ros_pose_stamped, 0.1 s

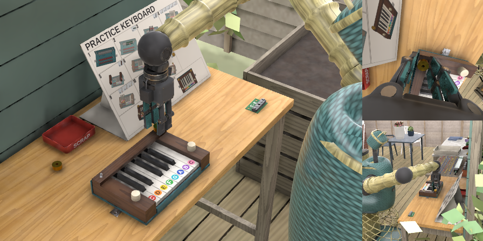R 605 51 85, -1 0 -100, -100 5 1, 34. Camera -189 1017 1049, 47 -64 -61, -80 -60 0
pose: {position: {x: 0.6048, y: 0.0506, z: 0.0855}, orientation: {x: 0.689, y: -0.725, z: -0.004, w: 0.003}}
gripper: {position: 0.0342}

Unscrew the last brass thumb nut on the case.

pose: {position: {x: 0.6043, y: 0.0511, z: 0.0858}, orientation: {x: 0.505, y: -0.863, z: 0.000, w: 0.003}}
